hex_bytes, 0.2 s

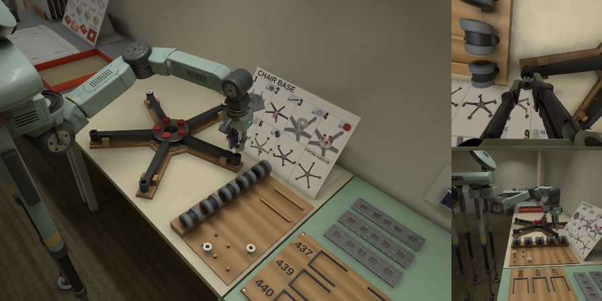R 81 716 857, 9 99 11, -80 0 60, 22. Base. Camera 828, 4 66 75, 100 -6 0

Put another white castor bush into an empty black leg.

80880183D7FA82D801D52800800800
